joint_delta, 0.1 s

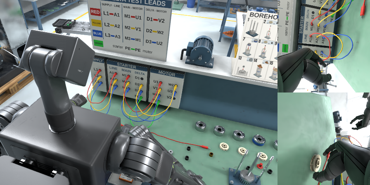R joints 22 35 -56 116 25 -47 -34, 444 -29 23, 59 -2 -81, 6 100 2, 34, tips 13 7 105, 13 72 106, 5 36 61, -8 34 55, -18 33 49. L joints -7 28 -12 136 -11 -68 -4, 465 260 130, 45 51 -74, -88 40 -26, 12, tips 13 -22 104, 13 -56 106, 5 -36 63, -8 -34 55, -17 -32 50. Torso joints 802. Base. Camera -260 -311 889, 75 25 -61, 33 -94 2

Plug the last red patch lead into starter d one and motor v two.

R491519530546492476535494t499501500i499498500m500500501r500500501l500500501 L500500500500500500500501t500500500i500500500m500500500l500500500
